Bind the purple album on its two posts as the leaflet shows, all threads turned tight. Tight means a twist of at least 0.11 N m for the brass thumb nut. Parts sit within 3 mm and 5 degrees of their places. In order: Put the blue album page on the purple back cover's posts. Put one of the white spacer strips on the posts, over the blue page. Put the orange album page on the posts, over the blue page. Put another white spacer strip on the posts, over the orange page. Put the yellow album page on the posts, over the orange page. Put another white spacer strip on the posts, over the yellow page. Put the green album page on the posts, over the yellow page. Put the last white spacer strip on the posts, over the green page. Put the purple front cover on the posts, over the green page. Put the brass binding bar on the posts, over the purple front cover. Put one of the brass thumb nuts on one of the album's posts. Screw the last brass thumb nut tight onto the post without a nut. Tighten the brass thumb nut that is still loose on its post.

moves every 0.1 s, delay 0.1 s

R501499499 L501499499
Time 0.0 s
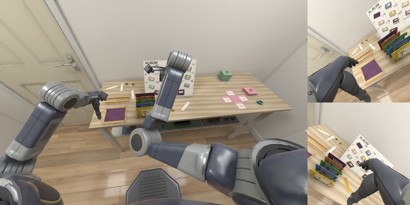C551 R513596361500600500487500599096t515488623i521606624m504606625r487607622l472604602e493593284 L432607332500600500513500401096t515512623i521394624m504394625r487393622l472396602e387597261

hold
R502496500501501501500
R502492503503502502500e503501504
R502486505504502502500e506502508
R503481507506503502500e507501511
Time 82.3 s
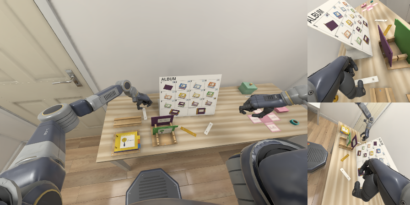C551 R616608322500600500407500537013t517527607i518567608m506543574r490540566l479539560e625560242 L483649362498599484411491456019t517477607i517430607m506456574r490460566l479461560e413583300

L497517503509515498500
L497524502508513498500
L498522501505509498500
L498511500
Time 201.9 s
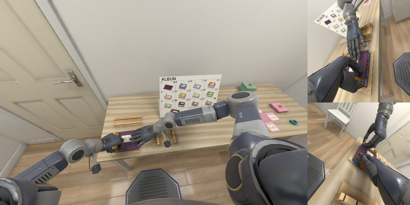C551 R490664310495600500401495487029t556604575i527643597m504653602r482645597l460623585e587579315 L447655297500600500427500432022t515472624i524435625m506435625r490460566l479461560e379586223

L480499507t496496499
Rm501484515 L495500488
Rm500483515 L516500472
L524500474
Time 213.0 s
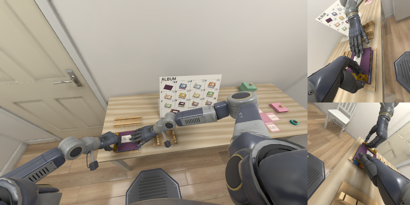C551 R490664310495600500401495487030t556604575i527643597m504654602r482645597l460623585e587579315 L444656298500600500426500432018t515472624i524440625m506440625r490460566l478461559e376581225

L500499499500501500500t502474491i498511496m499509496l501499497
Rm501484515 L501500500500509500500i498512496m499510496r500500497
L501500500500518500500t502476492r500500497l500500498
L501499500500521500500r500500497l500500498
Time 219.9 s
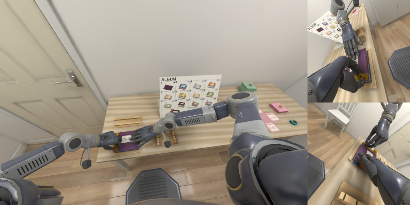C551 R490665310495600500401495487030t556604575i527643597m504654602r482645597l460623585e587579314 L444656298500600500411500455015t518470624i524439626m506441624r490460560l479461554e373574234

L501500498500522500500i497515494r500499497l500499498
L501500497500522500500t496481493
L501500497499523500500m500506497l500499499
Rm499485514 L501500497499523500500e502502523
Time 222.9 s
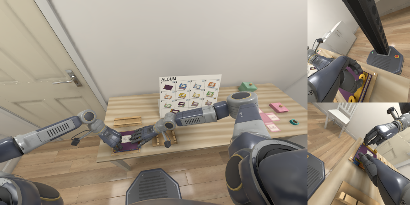C551 R490665310495600500401495487030t556604575i527643597m504654602r482645597l460623585e587579315 L444654298500600500412500547024t514471624i524433625m506433625r490459563l479461558e376575260

Rm500484515 L499492507500482500500t499500500i500501500r500500502e496494488
Rm500484515 L499497510500482500500t498497500i500501500r500500502e497497490
L499499511500482500500
Rm500484515 L499500511500482500500
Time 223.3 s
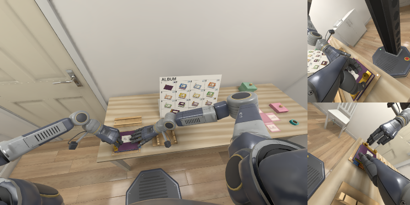C551 R490664310495600500401495487030t556604575i527643597m504653602r482645597l460623585e587579315 L443650301500600500401500517032t515477625i524430625m506431625r490460565l479461559e374573252

L499500511501482500500t500499500
L499500511501482500500
L498500511500482500500e498496494
L499500510500482500500
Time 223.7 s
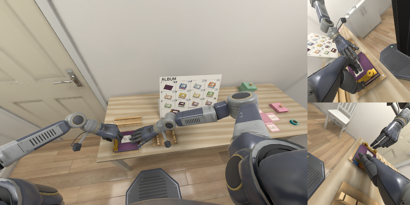C551 R490664310495600500401495487030t556604575i527643597m504653602r482645597l460623585e587579315 L443650306500600500400500493031t515476625i524431625m506431625r490460566l479461559e374574249

L499500511500482500500
L499500511500482500500
L498500511501482500500
L499500510501482500500e499490503
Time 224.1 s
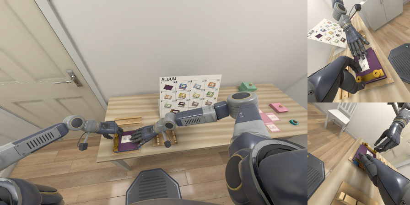C551 R490665310495600500401495487030t556604575i527643597m505653602r482645597l460623585e587579315 L442650312500600500408500462031t515476625i524431625m506431625r490460566l479461559e373571247

L499502509500482500500
Rm500484514 L499508506500481500500
L500515502500482500500
L501512500500488500500
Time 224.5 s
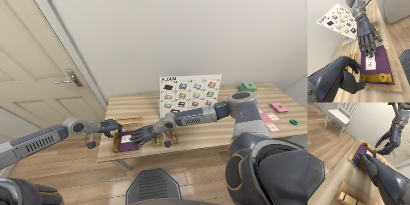C551 R490664310495600500401495487030t556604575i527643597m505653602r482645597l460623585e587579315 L441652315500600500420500440031t515476625i524431625m506431625r490460566l479461559e373568249

hold
hold
Rm499485514
hold
Le500509493
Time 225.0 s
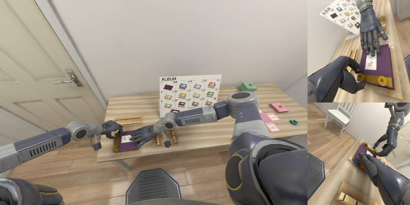C551 R490664310495600500401495487029t556604575i527643597m504653602r482645597l460623585e587579315 L441655315500600500427500432031t515476625i524431625m506431625r490460566l479461559e373569249

Le502523484
Le504531479
Le507533479
Le510534480
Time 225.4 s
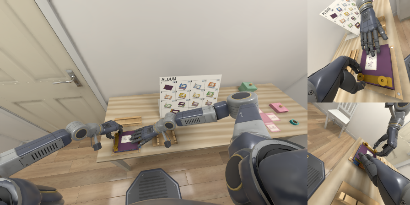C551 R490664310495600500401495487030t556604575i527643597m504653602r482645597l460623585e587579315 L441655315500600500427500432031t515476625i524431625m506431625r490460566l479461559e374577243

Le511531482
Le508520489
hold
Rm500485515
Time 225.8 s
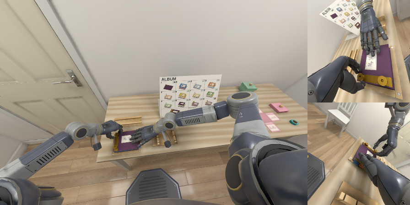C551 R490665310495600500401495487030t556604575i527643597m504653602r482645597l460623585e587579315 L441655315500600500427500432031t515476625i524431625m506431625r490460566l479461559e378590236

hold
hold
Rm500484515 L505500489t500498500i500502500m500501500
L509500481t500493499m500503499
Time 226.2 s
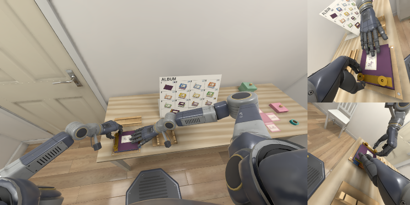C551 R490665310495600500401495487030t556604575i527643597m504654602r482645597l460623585e587579315 L441655315500600500427500432031t515476625i524431625m506431625r490460566l479461559e378590236

L510499491t500496500i500502500m500504500
L507499507t500494499i500502500m500503499
L494500521t501487496i499506498m500506498r500500497l500499498
L480501526t502481494i499510498m500509497l501500497
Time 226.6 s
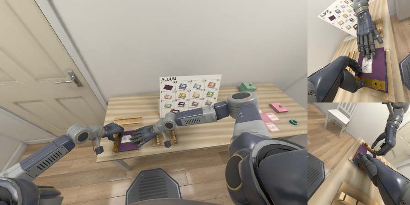C551 R490664310495600501401495487030t556604575i527643597m504653603r482645597l460623585e587579315 L445655313500600500427500432022t515471624i523433625m506434625r490460566l479461559e379591236

Rm500484514 L477500515t497500500i500499501m500499501r500500501l500500501
Rm501485513 L483499502t491493499i500498501m500498501r500500501l500500501
R504507501m501486512 L504500482t494504501i500499501m500495502r500500502l500500502
Rm501485513 L523500471t498506501i501500500
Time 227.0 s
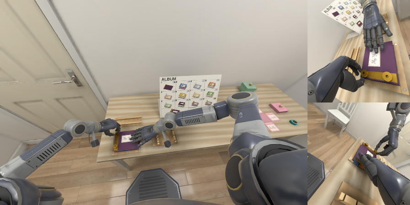C551 R490665310495600500401495487029t556604575i527643597m504653602r482645597l460623585e587579315 L437655318500600500427500432016t517466623i523434625m506437624r490460565l479461559e378590237

L524500482
Rm498484515 L514500501t500502500i500502499
Rm499484515 L495500519
L480500526
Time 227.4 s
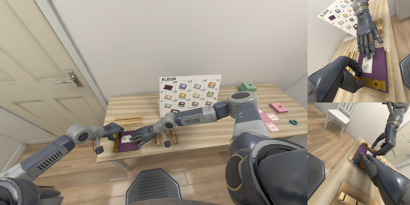C551 R490665310495600500401496487030t556604575i527643597m504653601r482645597l460623585e587579315 L445655313500600500427500432022t514472624i524434625m506434625r491460566l479461559e379592235

R504507501 L478499515
L486499497t498496499
L505500478t500499500
L523500470e501501485
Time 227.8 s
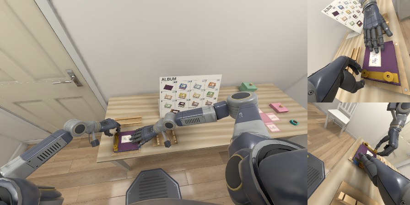C551 R490665310495600500401495487030t556604575i527643597m505654601r482645597l460623585e587579314 L437655318500600499427500432022t515472624i524435625m506435625r491460566l479461559e379590236

L524500483
L514500503
L495500520
R504507501m500484516 L479500525
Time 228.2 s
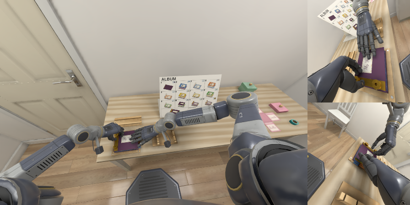C551 R490665310495600500401495487030t556604575i527643597m504654601r482645597l460623585e587579315 L445655313500600500427500432022t515472624i524435625m506434625r491460566l479461559e379592235

L478500514
Rm500483516 L487500497t497496499
Rm500485515 L506500479t499499500
L523499471
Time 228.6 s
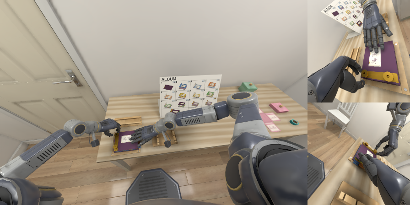C551 R490665310495600500401495487030t556604575i527643597m505654602r482645597l460623585e587579314 L437655318500600500427500432023t515472624i524434625m506435625r491460566l479461559e378590236

Rm499485514 L523500483
R504507500m499484515 L513500502
L495500520
Rm500485514 L480501526
